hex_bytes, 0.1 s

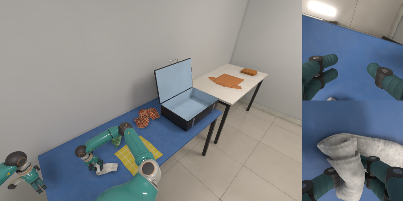R -388 986 591, 24 97 10, 91 -26 33, 5, tips 0 -14 145, 12 8 147, -12 8 147. L -611 808 390, 0 100 1, -81 0 58, 40, tips 0 29 146, 12 -28 146, -12 -28 146. Base. Camera 1011, -1 56 83, 100 1 0

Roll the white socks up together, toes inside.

800800800800800800FFF800800800800800800800800800800800800800800800ADB800800800800800800800800800800800800
